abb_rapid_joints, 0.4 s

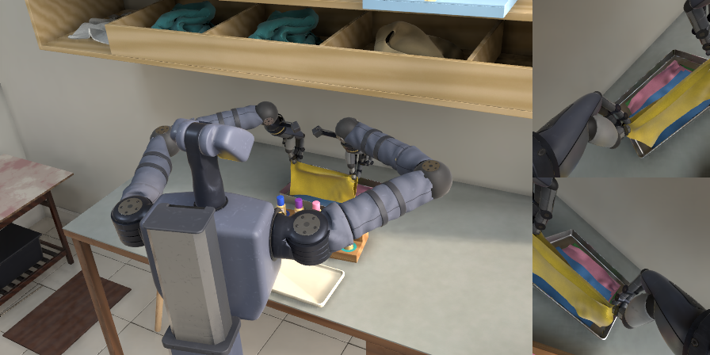R joints 109 56 -99 110 71 -77 66, 559 -256 152, -5 1 -100, 98 -18 -5, 0, tips 16 34 123, 24 45 124, 6 42 123, -10 43 56, -22 41 51. L joints 99 12 -90 74 78 -66 39, 629 -49 151, -5 2 -100, -89 46 5, 0, tips 19 -39 123, 26 -51 125, 5 -39 121, -10 -43 56, -22 -42 51. Torso joints 573. Base. Camera -1021 -513 1128, 81 28 -52, 27 -96 -10
T_ROB_R: MoveAbsJ [108.8,56.4,-99.4,109.6,71.0,-77.2,66.2], vmax, fine, tool0;
T_ROB_R: g_MoveTo 0.0;
T_ROB_R: Set_thumb [16.3,34.4,123.2];
T_ROB_R: Set_index [23.6,45.2,124.0];
T_ROB_R: Set_middle [5.6,42.5,122.6];
T_ROB_R: Set_ring [-10.1,42.5,56.0];
T_ROB_R: Set_little [-21.8,41.4,50.9];
T_ROB_L: MoveAbsJ [99.4,12.1,-90.4,74.4,77.9,-66.2,39.3], vmax, fine, tool0;
T_ROB_L: g_MoveTo 0.0;
T_ROB_L: Set_thumb [18.9,-39.0,122.8];
T_ROB_L: Set_index [25.6,-50.5,125.0];
T_ROB_L: Set_middle [5.1,-38.8,120.5];
T_ROB_L: Set_ring [-10.0,-43.3,55.7];
T_ROB_L: Set_little [-21.7,-41.6,50.6];
Set_torso [573.1];
Set_base [0.0,0.0,0.0];

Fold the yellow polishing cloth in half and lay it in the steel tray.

T_ROB_R: MoveAbsJ [106.9,56.7,-99.8,109.7,70.0,-75.7,66.5], vmax, fine, tool0;
T_ROB_R: Set_thumb [20.3,69.0,106.0];
T_ROB_R: Set_index [17.2,29.4,115.8];
T_ROB_R: Set_middle [3.5,29.8,114.2];
T_ROB_R: Set_ring [-10.3,42.8,55.6];
T_ROB_R: Set_little [-21.4,41.2,51.4];
T_ROB_L: MoveAbsJ [97.8,11.9,-90.8,74.0,77.4,-65.8,39.2], vmax, fine, tool0;
T_ROB_L: Set_thumb [20.2,-70.5,105.6];
T_ROB_L: Set_index [18.6,-34.4,117.3];
T_ROB_L: Set_middle [3.6,-29.4,114.3];
T_ROB_L: Set_ring [-10.1,-43.6,55.4];
T_ROB_L: Set_little [-21.0,-40.8,51.5];
